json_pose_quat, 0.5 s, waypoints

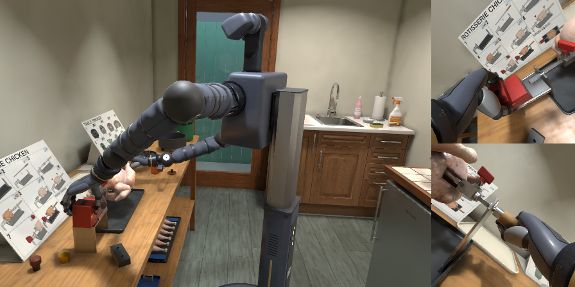R 631 135 82, 60 49 -63, 47 43 77, 0, tips 48 81 83, 20 39 66, 6 37 65, -9 35 64, -20 32 58. L 356 549 144, 7 0 -100, -90 -44 -6, 50, tips 16 -14 124, 20 -79 125, 4 -79 125, -12 -78 121, -28 -75 109. Base. Camera -395 1114 613, 45 -85 -27, -88 -48 4
{"right": {"position": [0.631, 0.135, 0.082], "rotation": [0.193, 0.373, 0.823, 0.382], "gripper": 0.000, "thumb": [0.048, 0.081, 0.083], "index": [0.020, 0.039, 0.066], "middle": [0.006, 0.037, 0.065], "ring": [-0.009, 0.035, 0.064], "little": [-0.020, 0.032, 0.058]}, "left": {"position": [0.356, 0.549, 0.144], "rotation": [0.017, -0.847, 0.530, -0.030], "gripper": 0.050, "thumb": [0.016, -0.014, 0.124], "index": [0.020, -0.079, 0.125], "middle": [0.004, -0.079, 0.125], "ring": [-0.012, -0.078, 0.121], "little": [-0.028, -0.075, 0.109]}, "base": [0.000, 0.000, 0.000]}

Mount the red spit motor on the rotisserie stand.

{"right": {"position": [0.629, 0.134, 0.084], "rotation": [0.183, 0.372, 0.822, 0.392], "thumb": [0.046, 0.087, 0.076], "index": [0.021, 0.040, 0.060], "middle": [0.008, 0.040, 0.060], "ring": [-0.010, 0.039, 0.062], "little": [-0.019, 0.035, 0.056]}, "left": {"position": [0.359, 0.549, 0.143], "rotation": [-0.017, -0.846, 0.532, -0.013], "gripper": 0.035, "thumb": [0.016, -0.055, 0.111], "index": [0.020, -0.055, 0.120], "middle": [0.004, -0.065, 0.122], "ring": [-0.012, -0.072, 0.120]}}
